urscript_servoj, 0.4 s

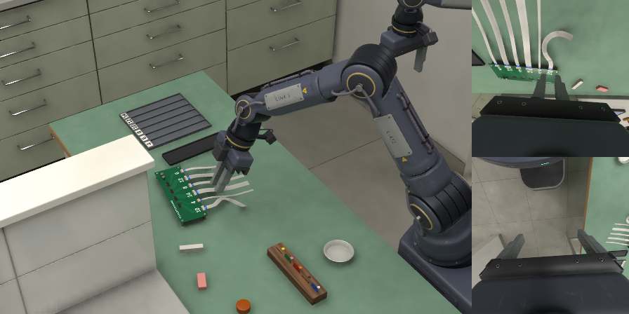R joints -47 31 4 73 -15 92 52, 371 66 284, 0 0 -100, 0 100 0, 110. L joints 2 27 -33 91 -31 42 70, 459 526 84, 9 40 -91, -99 16 -2, 17. Torso joints 493. Camera -756 1224 1347, 65 -40 -64, -53 -85 -1
servoj([-0.8177, 0.5394, 0.0704, 1.2827, -0.2555, 1.5973, 0.9129]) # right
rq_move(0) # right
servoj([0.0350, 0.4688, -0.5755, 1.5880, -0.5405, 0.7370, 1.2304]) # left
rq_move(216) # left
set_torso([0.493])

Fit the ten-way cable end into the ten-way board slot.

servoj([-0.8175, 0.5403, 0.0704, 1.2816, -0.2556, 1.5972, 0.9126]) # right
servoj([-0.0383, 0.3913, -0.5821, 1.5653, -0.5608, 0.8628, 1.2270]) # left
rq_move(115) # left
